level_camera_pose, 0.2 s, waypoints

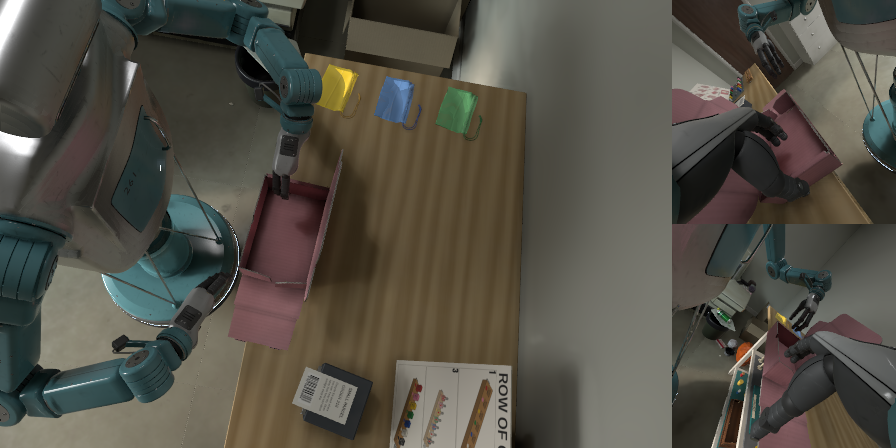R -180 1016 151, 14 96 25, 46 -28 84, 96, tips 15 -12 123, 21 106 124, 4 107 125. L -34 1006 435, 0 100 0, 15 0 99, 68, tips 15 -6 124, 21 -88 125, 4 -89 125. Base. Camera 1919, 8 95 30, 100 -8 0
R455754288514596525546472584096t500500500i500500500m500500500 L492752359500600500515500599068t500500500i500500500m500500500 B500500500

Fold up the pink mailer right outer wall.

R445762282519593530549464579096t501500501 L494751349500600501499499600069
